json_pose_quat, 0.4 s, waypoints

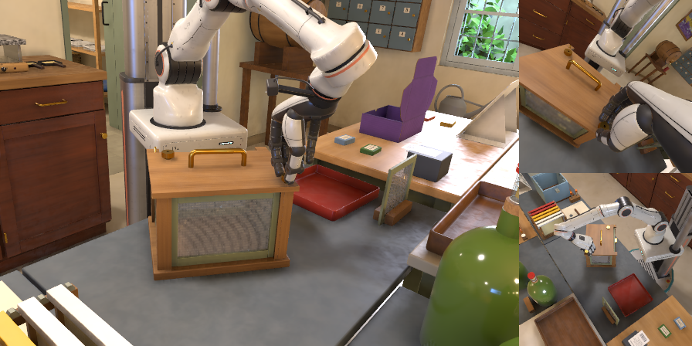R 615 37 949, 0 2 -100, -98 20 1, 17, tips 22 48 176, 30 85 177, 5 88 177, -18 85 173, -39 87 155. Base. Camera 1295 -445 1282, -79 48 -38, 49 87 8
{"arm": {"position": [0.615, 0.037, 0.949], "rotation": [0.004, -0.632, 0.775, 0.007], "gripper": 0.017, "thumb": [0.022, 0.048, 0.176], "index": [0.030, 0.085, 0.177], "middle": [0.005, 0.088, 0.177], "ring": [-0.018, 0.085, 0.173], "little": [-0.039, 0.087, 0.155]}, "base": [0.000, 0.000, 0.000]}

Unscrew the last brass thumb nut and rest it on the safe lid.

{"arm": {"position": [0.615, 0.041, 0.948], "rotation": [0.004, -0.880, 0.475, 0.009], "gripper": 0.002, "thumb": [0.023, 0.063, 0.171], "index": [0.030, 0.080, 0.175], "middle": [0.005, 0.084, 0.176], "ring": [-0.018, 0.084, 0.173], "little": [-0.039, 0.086, 0.155]}}
